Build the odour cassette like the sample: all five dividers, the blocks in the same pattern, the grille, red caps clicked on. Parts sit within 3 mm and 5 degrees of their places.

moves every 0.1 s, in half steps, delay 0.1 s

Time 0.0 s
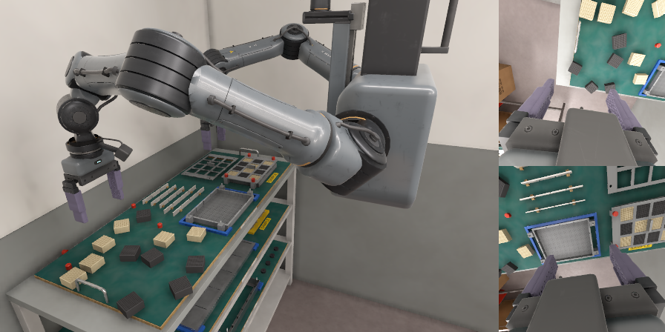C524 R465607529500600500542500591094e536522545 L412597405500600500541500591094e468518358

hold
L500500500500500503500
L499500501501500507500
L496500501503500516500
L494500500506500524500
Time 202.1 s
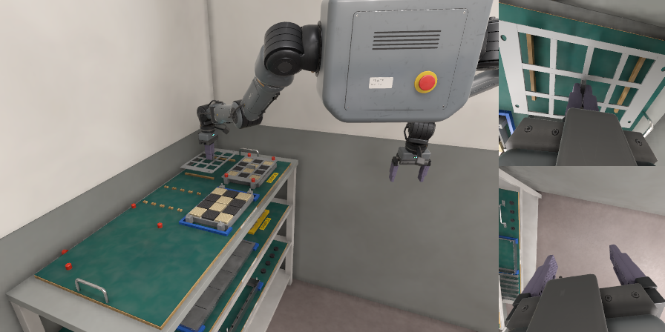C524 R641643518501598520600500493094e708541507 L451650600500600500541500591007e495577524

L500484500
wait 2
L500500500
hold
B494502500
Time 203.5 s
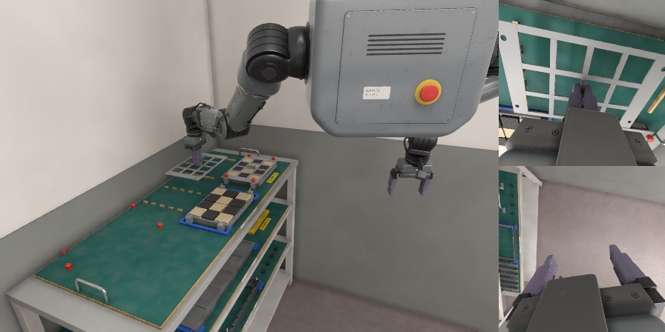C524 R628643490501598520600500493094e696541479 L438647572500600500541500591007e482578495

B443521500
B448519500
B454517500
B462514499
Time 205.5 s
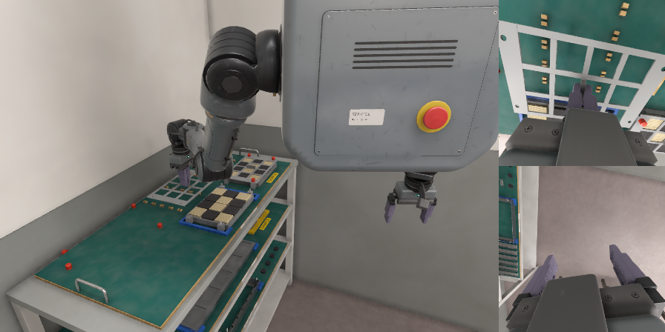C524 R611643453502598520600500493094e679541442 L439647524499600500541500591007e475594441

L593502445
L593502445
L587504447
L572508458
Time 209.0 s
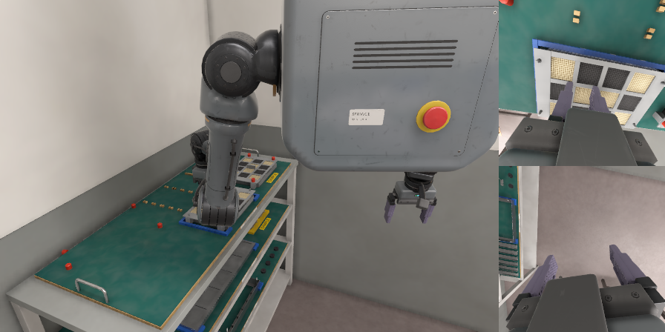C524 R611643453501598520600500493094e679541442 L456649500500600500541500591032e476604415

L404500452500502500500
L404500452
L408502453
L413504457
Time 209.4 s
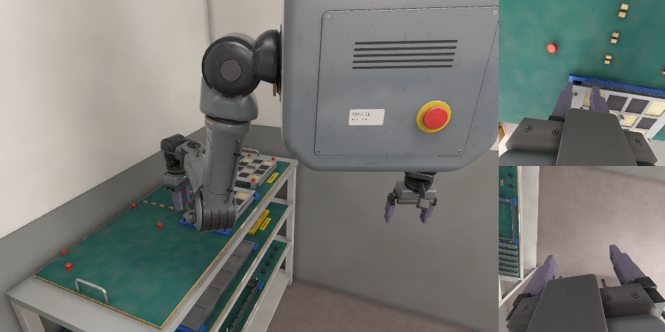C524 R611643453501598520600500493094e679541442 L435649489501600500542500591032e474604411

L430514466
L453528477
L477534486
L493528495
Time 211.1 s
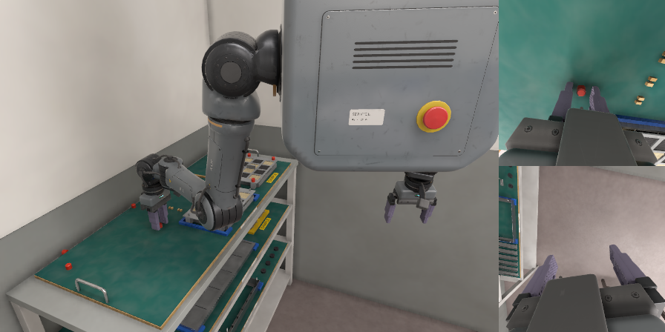C524 R611643453502598520600500493094e679541442 L419662481500600500542500591032e477604415

L500500500500500500468
hold
hold
hold
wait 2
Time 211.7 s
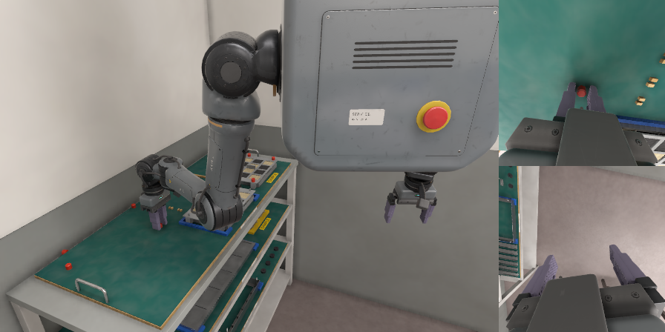C524 R611643453502598520600500493094e679541442 L419662481500600500542500591015e477604415

hold
hold
L500490500
L501476501
L504458502
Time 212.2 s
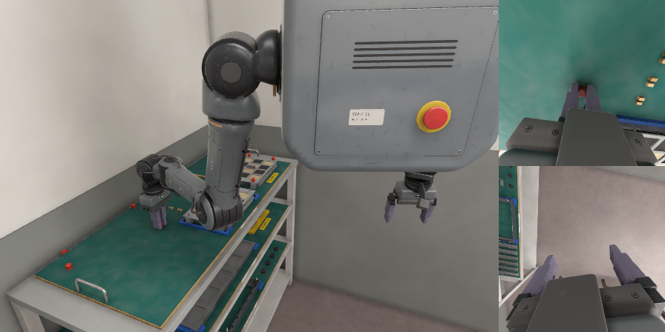C524 R611643453502598520600500493094e679541442 L419660481500600500542500591015e476604414

L510448502
L531454505
L552466510
L574482514
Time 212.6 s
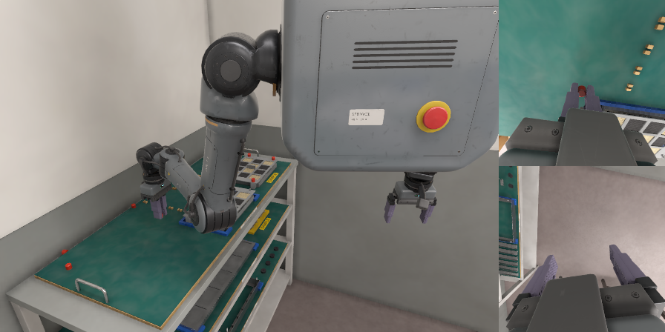C524 R611643453501598520600500493094e679541442 L422651481500600500542500591015e474604411

L585496518
L577506515
L557510511
L532510506
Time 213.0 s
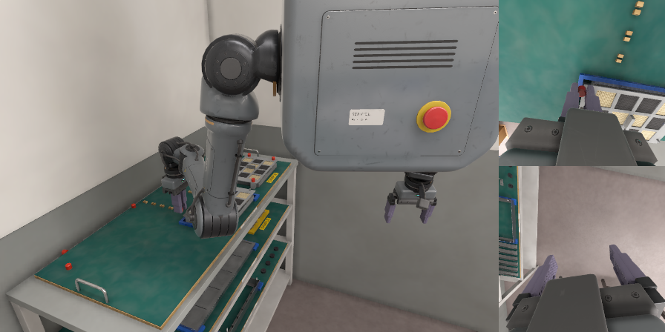C524 R612643453502598520600500493094e679541442 L439649485500600500542500591015e476605406

L514508504
L504504502
hold
hold
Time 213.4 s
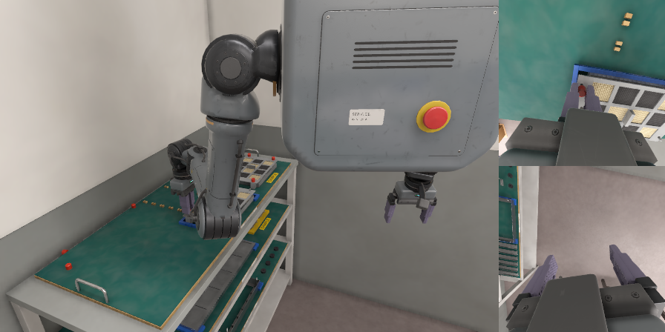C524 R611643453502598520600500493094e679541442 L443651485500600500542500591015e477605406

L500502500
L500504500
L500506500
hold
L499504499
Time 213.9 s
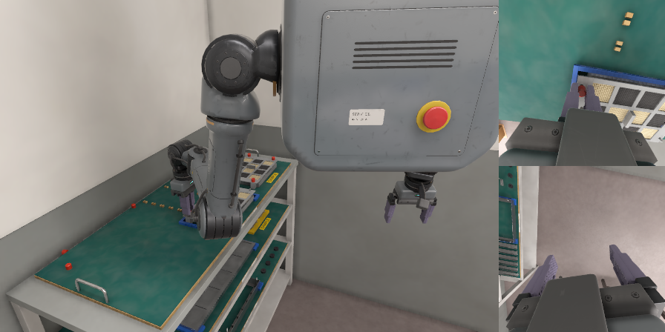C524 R611643453502598520600500493094e679541442 L443652486500600500542500591015e478605406

L499506499
hold
hold
hold
L500508500
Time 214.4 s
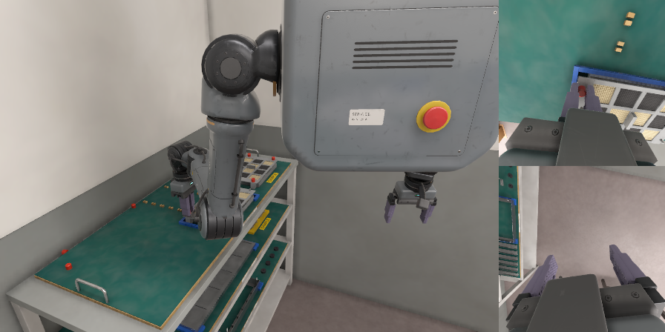C524 R611643453502598520600500493094e679541442 L443653485500600500542500591015e478605406

L500516500
L500518500
L500520500
L501520499
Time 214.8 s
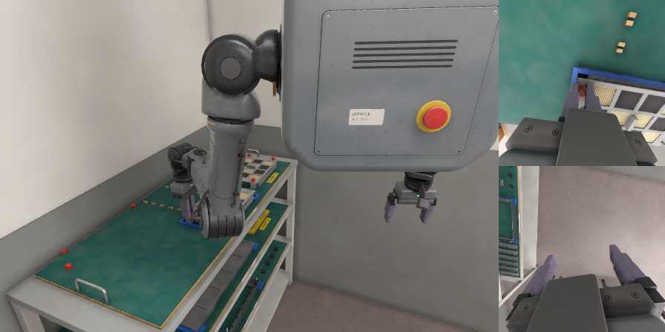C524 R611643453501598520600500493094e679541442 L443654486500600500542500591015e479605406

hold
L503510497
L503502497
L503496497
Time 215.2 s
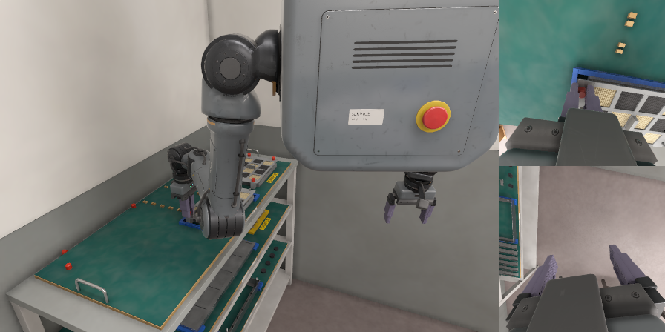C524 R611643453501598520600500493094e679541442 L443654486500600500542500591015e479605406

L501490499
hold
hold
hold
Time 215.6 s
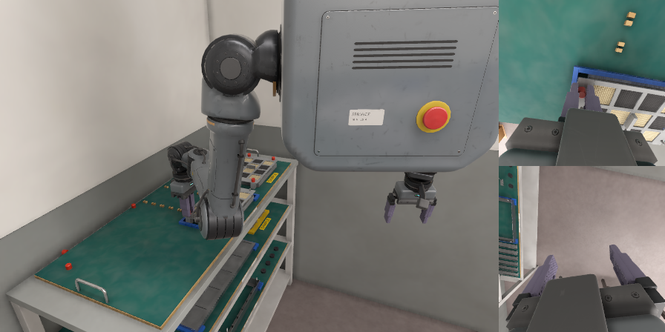C524 R611643453501598520600500493094e679541442 L443653485500600500542500591015e479605406

L500504500
L500508500500500500510
L501506501500500500508
hold
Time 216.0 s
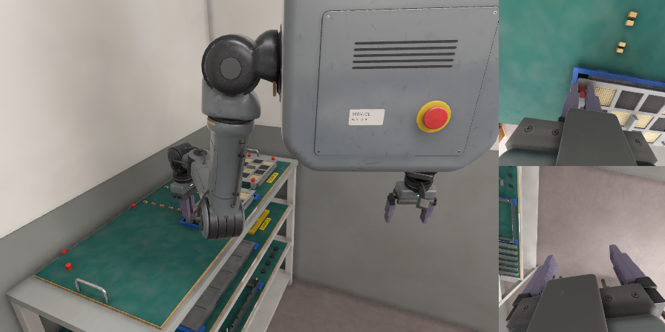C524 R611643453502598520600500493094e679541442 L443654485500600500542500591015e479605406

hold
L500498500
L500484500
L500470500
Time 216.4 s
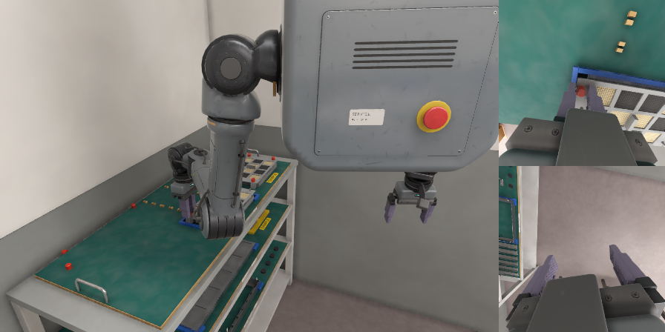C524 R611643453502598520600500493094e679541442 L443654485500600500542500591023e479605406

L500478500
hold
hold
L500500500500500500477
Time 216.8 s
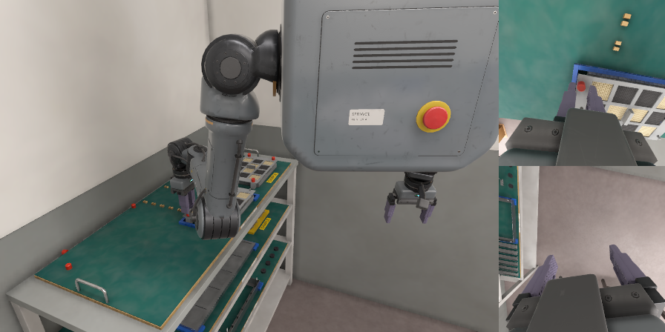C524 R611643453502598520600500493094e679541442 L443650485500600500542500591023e477605405

hold
hold
hold
hold
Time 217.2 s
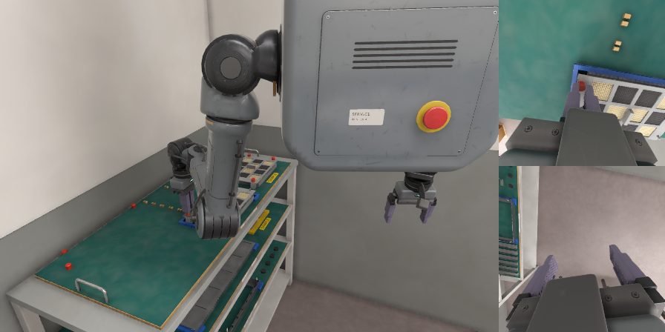C524 R611643453502598520600500493094e679541442 L443650486500600500542500591004e477605405

hold
hold
L500506500
L500512500
L500516500
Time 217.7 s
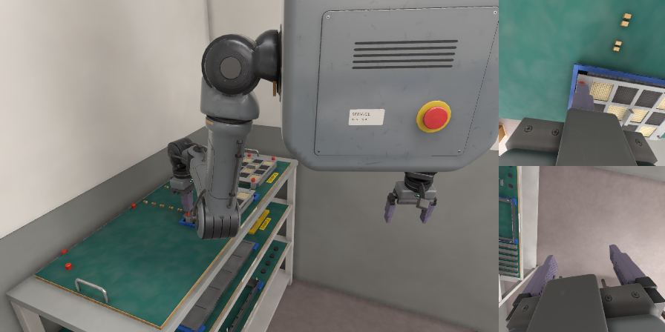C524 R611643453502598520600500493094e679541442 L443651485500600500542500591000e478605406

L500520500
L500526500
L500532500
L500532500
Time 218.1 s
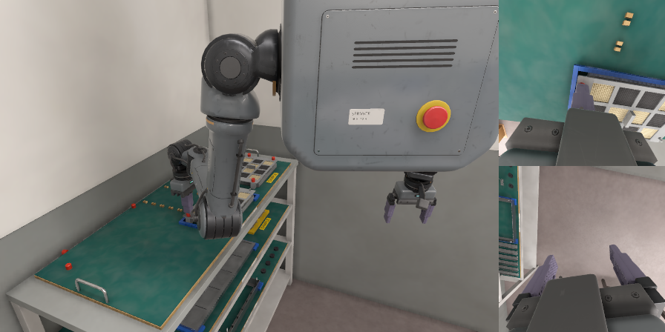C524 R611643453501598520600500493094e679541442 L443652485500600500542500591000e478605406

L500530500
L500514500
L500498500501500501523
L500494500
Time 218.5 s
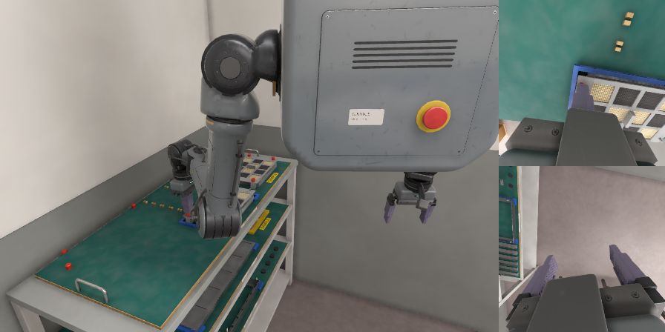C524 R611644453502598520600500493094e679541442 L443652485500600499542501591000e477605406

hold
hold
hold
hold
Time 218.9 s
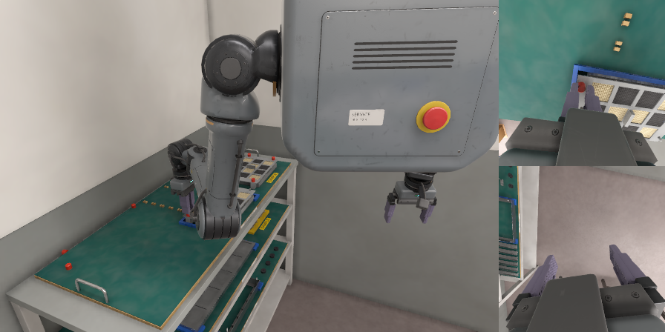C524 R611643453502598520600500493094e679541442 L443651486500600500542500591023e477605405

hold
L500510500
L500518500
L501516501
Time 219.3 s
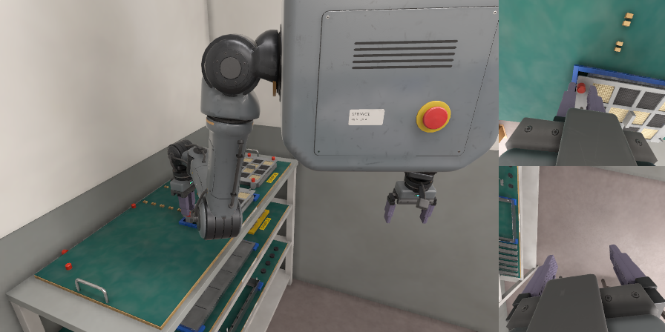C524 R611643453502598520600500493094e679541442 L443653485500600500542500591023e479605406

L500508500
hold
L500502500
L500502500500500500477
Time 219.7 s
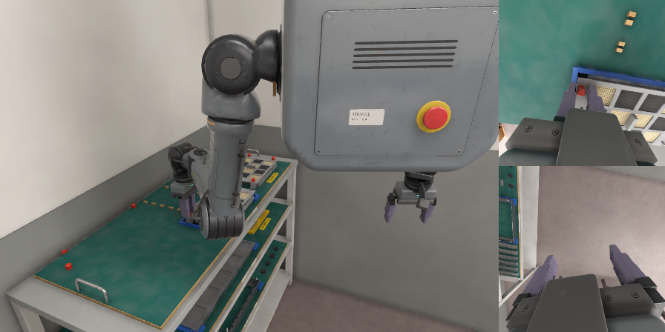C524 R611643453502598520600500493094e679541442 L443654485500600500542500591023e479605406

hold
hold
hold
hold
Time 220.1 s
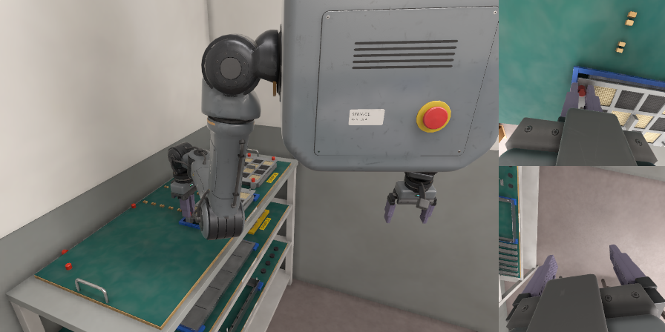C524 R611643453502598520600500493094e679541442 L443654485500600500542500591015e479605406

hold
hold
L501496501
L501492501
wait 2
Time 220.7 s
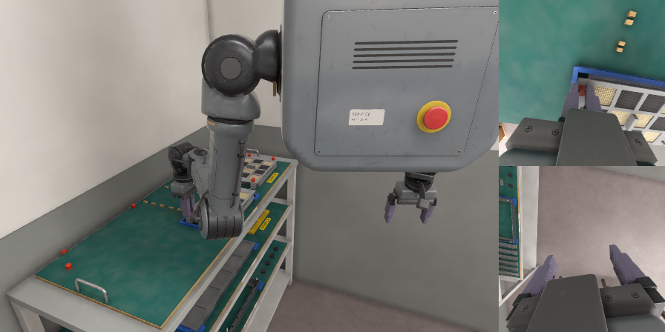C524 R611643453502598520600500493094e679541442 L443653485500600500542500591015e479605406

hold
L499500501
L499502501
L500502500
L500502500500500500511
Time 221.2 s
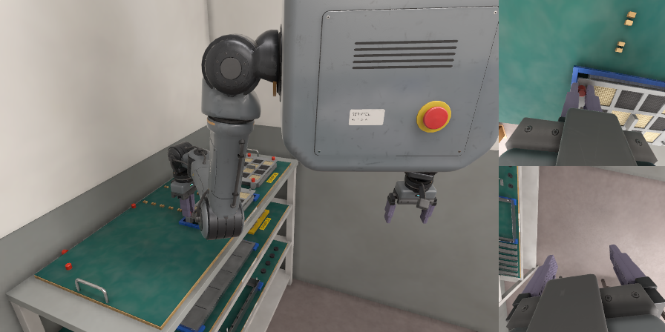C524 R611643453502598520600500493094e679541442 L443654485500600500542500591015e479605406

hold
hold
hold
hold
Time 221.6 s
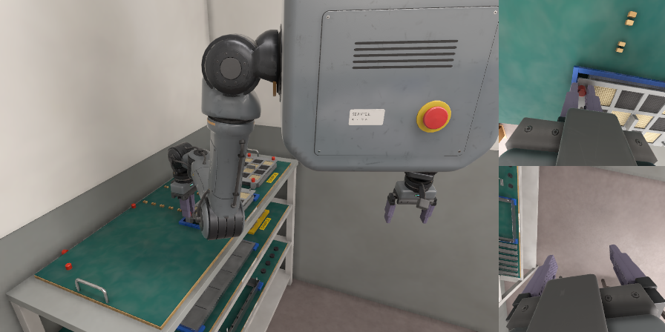C524 R611643453502598520600500493094e679541442 L443654485500600500542500591026e479605406

hold
L500500500500500500506
L499490499
L492480494
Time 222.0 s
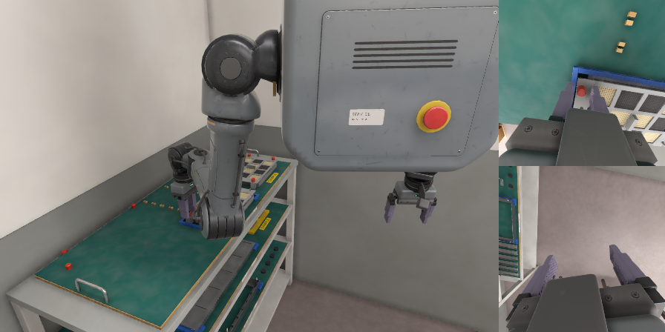C524 R611643453502598520600500493094e679541442 L443654485500600500542500591032e479605406

L470476481e481498490
L450476467503500500500e484498485
L429484453504500502500
L417496443504500504500
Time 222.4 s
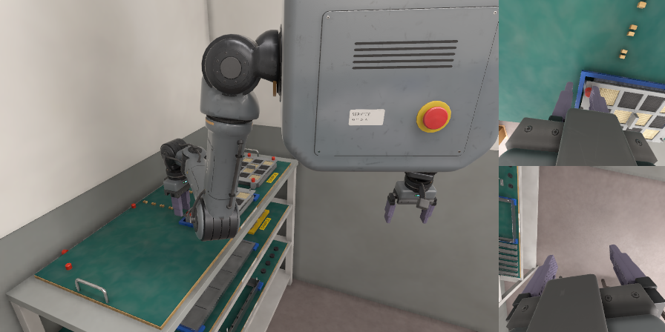C524 R611643453501598520600500493094e679541442 L437649482500600501542499591032e476605404

L412500439
L410500441501500504500
L407500441
L409500439
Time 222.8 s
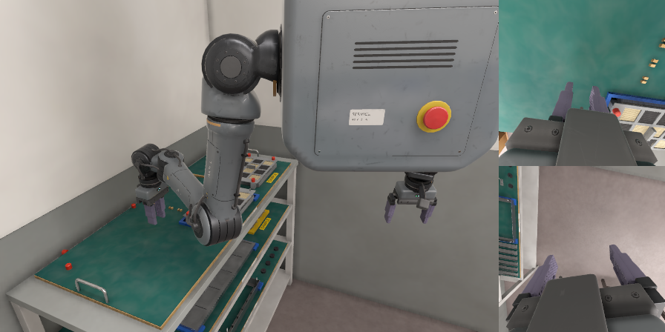C524 R611643453501598520600500493094e679541442 L418648469497600503542498591032e477605402

L410500438499500501500
L410500441497500503500
L410500441497498500500
L410498438
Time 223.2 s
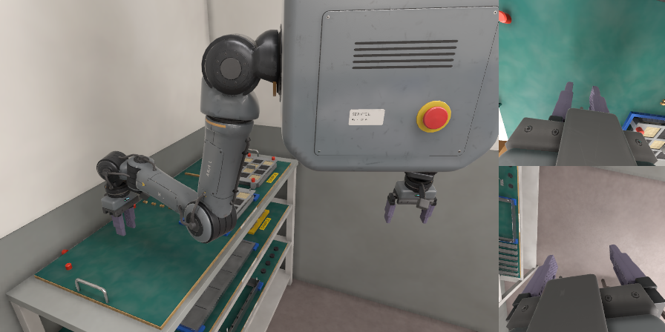C524 R611643453501598520600500493094e679541442 L398649455497600503542499591032e472604405

L410498438496500498500
L413500438496500498500
L417502443497500497500
L424508447
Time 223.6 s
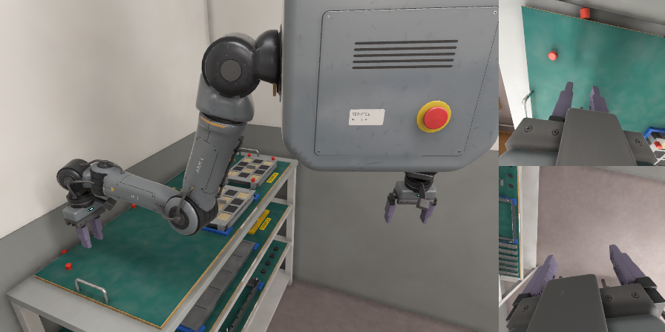C524 R611643453501598520600500493094e679541442 L376649440499600501542500591032e458599409

L444520461
L467532478500500500500
L488532492
L497524497
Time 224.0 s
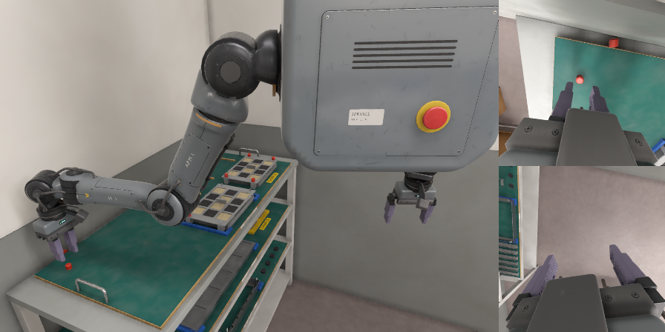C524 R611643453501598520600500493094e679541442 L365653433500600500542499591032e452596412

L500512500
hold
L500500500
hold
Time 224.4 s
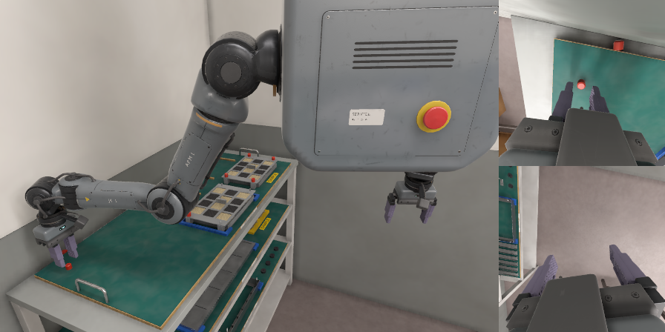C524 R611643453502598520600500493094e679541442 L365656433500600500542500591032e452596412

hold
L500506500
L499512501
L499520501
